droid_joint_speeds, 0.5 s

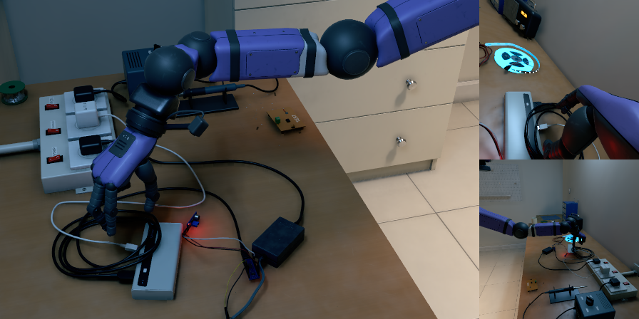R joints 49 59 41 -51 -58 20, 593 -438 824, 5 7 -100, 97 -24 4, 60, tips 15 11 122, 24 87 123, 6 85 123, -9 31 77, -18 32 69. Torso joints 120. Base. Camera 1156 136 1515, -67 -44 -60, -54 84 0

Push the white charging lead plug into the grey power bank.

[0.02, -0.05, 0.07, 0.02, -0.09, 0.65, 0.30, 0.000, 0.000, 0.000, 0.000, -0.002, 0.000, 0.000, 0.000, 0.000, 0.000, 0.000, 0.000, 0.000, 0.000, 0.000, 0.000, 0.000, 0.000, 0.000]
